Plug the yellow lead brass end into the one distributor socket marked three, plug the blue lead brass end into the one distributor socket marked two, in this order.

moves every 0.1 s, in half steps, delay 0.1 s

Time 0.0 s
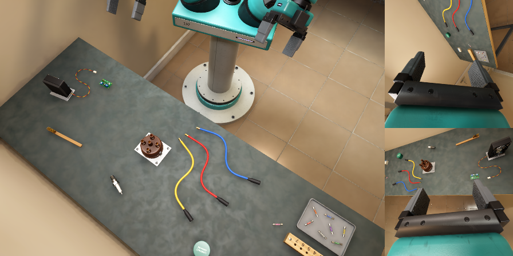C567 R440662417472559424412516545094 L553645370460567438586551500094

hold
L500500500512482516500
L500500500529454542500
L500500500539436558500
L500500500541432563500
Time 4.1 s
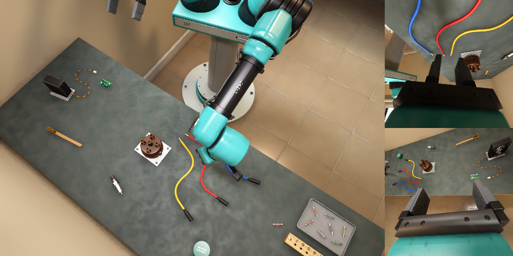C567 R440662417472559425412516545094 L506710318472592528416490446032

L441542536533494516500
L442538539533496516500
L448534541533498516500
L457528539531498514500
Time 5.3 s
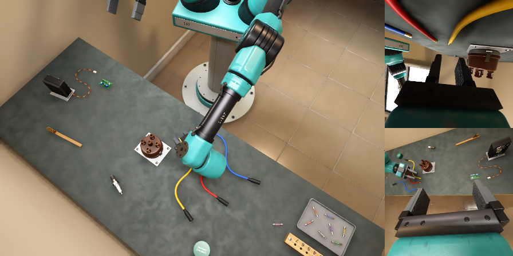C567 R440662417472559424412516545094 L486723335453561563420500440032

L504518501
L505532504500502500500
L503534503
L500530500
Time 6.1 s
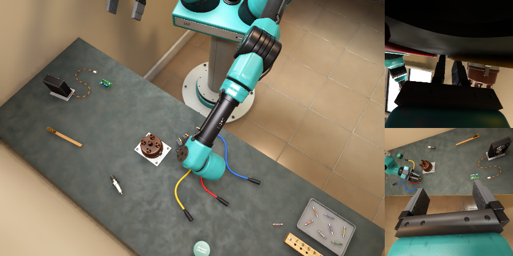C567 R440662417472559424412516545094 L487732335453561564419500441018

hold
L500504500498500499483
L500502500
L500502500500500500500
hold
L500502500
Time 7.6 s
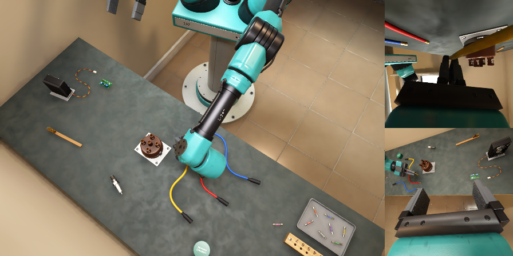C567 R440662417472559424412516545094 L485719331451566557414475456005

L488466486475520520500
L490466486475520520500
L489470488475520520500
L489472488473520519500
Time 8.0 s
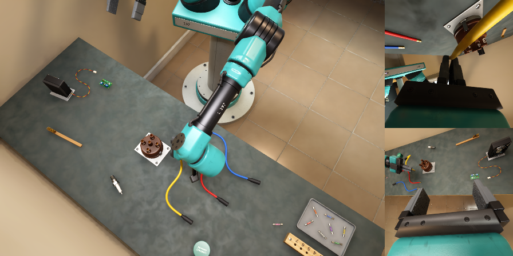C567 R440662417472559424412516545094 L482712327449569552414455475005

L488476490476520518500
L488478490476522518500
L488480490474522517500
L488482490474522517500
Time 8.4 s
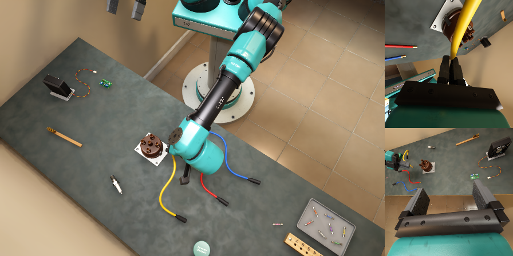C567 R440662417472559424412516545094 L479707325447571547419441499005

L488482490476522518500
L488484492476522516500
L488484492474522515500
L488486492474524515500
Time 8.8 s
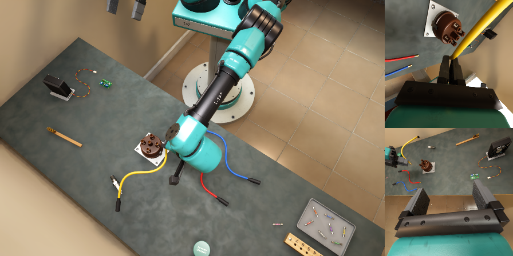C567 R440662417472559424412516545094 L477703323446573542430433524005

L488488492474524515500
L488490492474524515500
L488490492475524513500
L487492494477524514500
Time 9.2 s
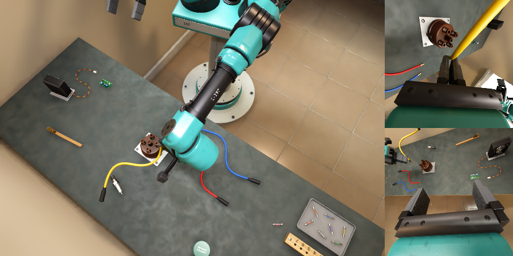C567 R440662417472559424412516545094 L474700321445574538444433549005

L487492494477524514500
L489494495475524513500
L487496496475524513500
L487496496475524513500
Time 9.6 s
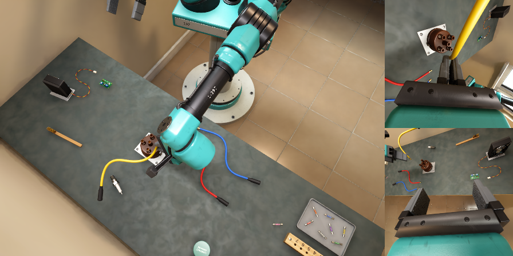C567 R440662417472559424412516545094 L472699320444575535462439570005

L487498496475524513500
L487498494475526513500
L487500496476526511500
L487502496476526511500
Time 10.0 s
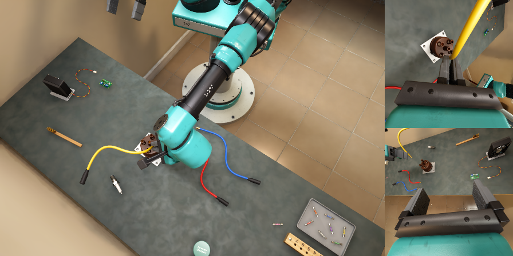C567 R440662417472559424412516545094 L469698319443576532483451586005

L489504496476526511500
L489506496476526509500
L488506498476526509500
L487508500476526509500
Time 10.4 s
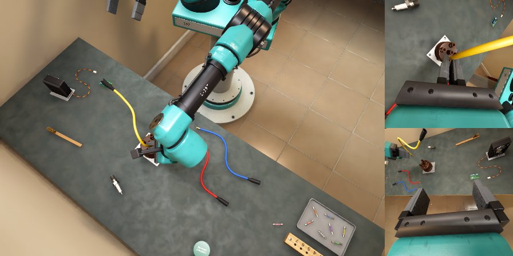C567 R440662417472559424412516545094 L466699318443577529505468594005

L487512500478528510500
L487516502478528510500
L487518502479528508500
L488520505479528508500
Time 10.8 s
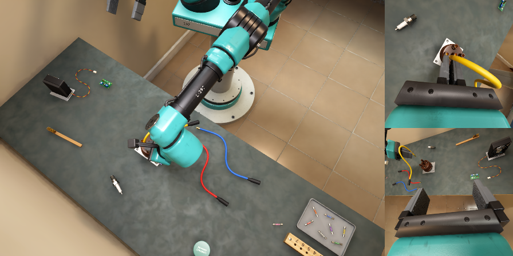C567 R440662417472559424412516545094 L463702319443578528527485595005

L489526507481526507500
L493528508486522504500
L495528509491518501500
L498518506496510501500
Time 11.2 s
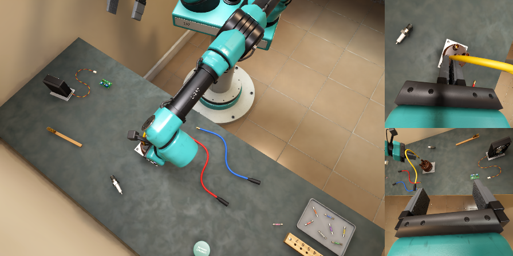C567 R440662417472559424412516545094 L461708320445579529545498589005

hold
hold
hold
hold
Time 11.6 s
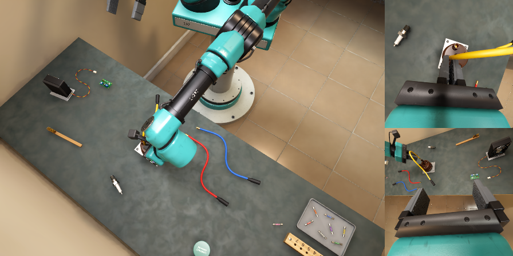C567 R440662417472559424412516545094 L461709321446579529547500588005

hold
hold
hold
hold
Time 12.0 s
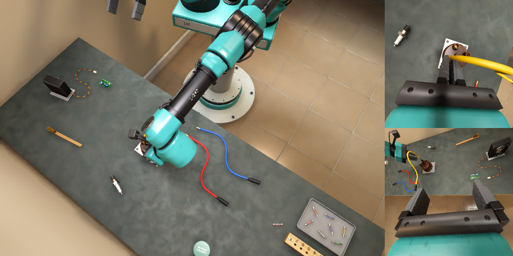C567 R440662417472559424412516545094 L461709321446579529547500588005

hold
hold
hold
hold
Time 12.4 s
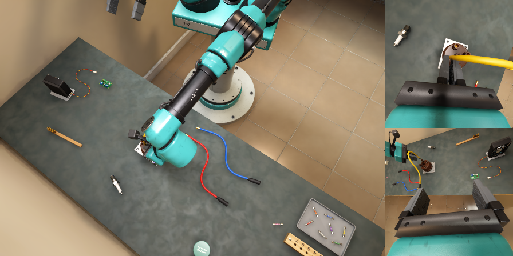C567 R440662417472559424412516545094 L461709321446579529547500588005

hold
hold
hold
hold
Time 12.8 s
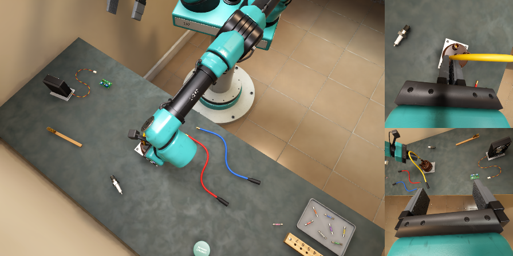C567 R440662417472559424412516545094 L461709321446579529547500588005

hold
hold
L500506500501496502500
L501512502503490503500
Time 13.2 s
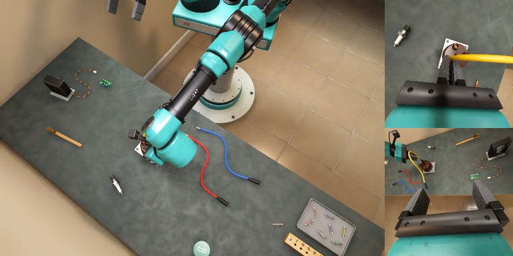C567 R440662417472559424412516545094 L461709321446579529547500588005

L501512502502482501500
L501510502500482500500
L500506500500502500500
L499506498500524500500
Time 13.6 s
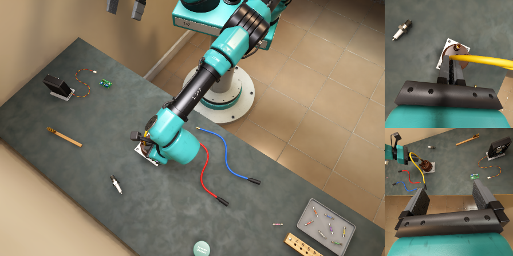C567 R440662417472559424412516545094 L461712321442578524538499593005

L497506497500532500500
L499504498500528500500
L498506499
L500508500501494498500
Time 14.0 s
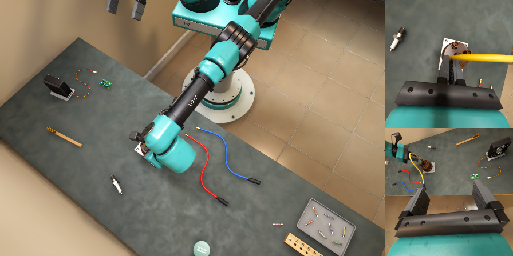C567 R440662417472559424412516545094 L461712321448578536556499583005

L501504502500480500500
L501502502500482500500
hold
hold
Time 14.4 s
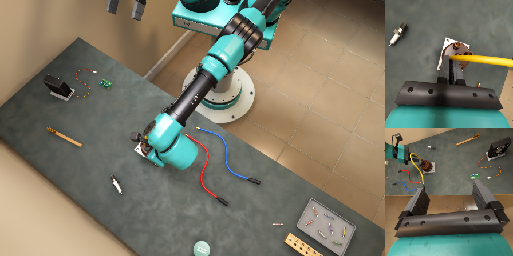C567 R440662417472559424412516545094 L461713321445578530547499588005

hold
L500506500
L500512500
L499520502
L499522502
